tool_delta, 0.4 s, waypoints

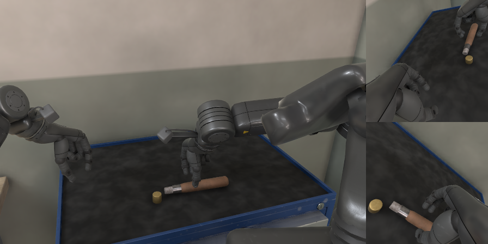R 28 446 661, 0 100 0, -25 0 97, 41, tips 15 20 124, 23 76 125, 6 76 125, -10 40 66, -22 39 60. L -239 401 611, 22 97 -11, -46 0 -89, 20, tips 15 -22 124, 15 -71 126, 6 -44 74, -10 -40 66, -21 -39 60. Camera 494, 0 41 91, 100 -1 0

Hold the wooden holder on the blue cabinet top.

R500501527500500500494t501507499i500497499m500496499r500500499l500500499 L500500500500500500501t500500500i499500500m500500500r500500499l500500499
